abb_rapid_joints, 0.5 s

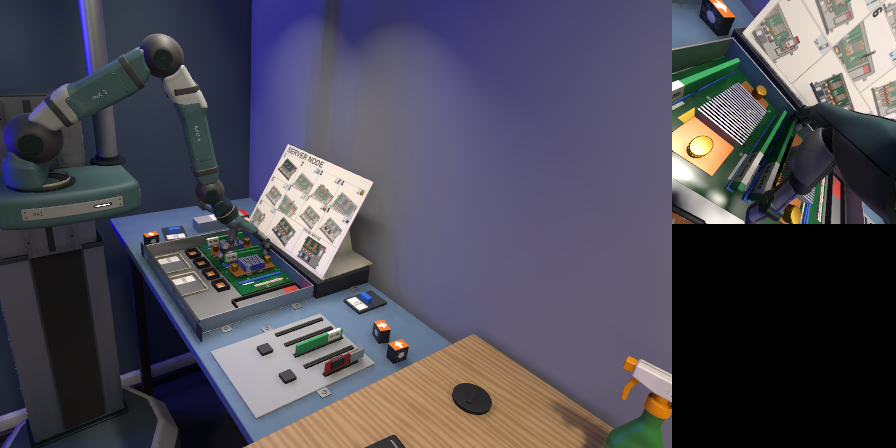R joints -75 49 120 -22 -14, 174 468 883, 12 -9 -99, 6 99 -8, 96, tips 17 -26 115, 22 122 114, 4 113 119. Torso joints 765. Base. Camera 1273 -109 1548, -70 59 -40, 61 79 9
MoveAbsJ [-75.5,49.3,119.7,-21.9,-13.6], vmax, fine, tool0;
g_MoveTo 96.0;
Set_thumb [17.0,-25.6,114.8];
Set_index [21.7,121.7,114.0];
Set_middle [4.3,113.2,118.9];
Set_torso [765.4];
Set_base [0.0,0.0,0.0];

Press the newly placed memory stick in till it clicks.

MoveAbsJ [-75.4,44.6,122.4,-19.8,-12.5], vmax, fine, tool0;
Set_thumb [15.1,-26.7,114.1];
Set_index [21.7,122.1,114.6];
Set_middle [4.3,113.8,118.6];
Set_base [0.1,0.0,0.0];
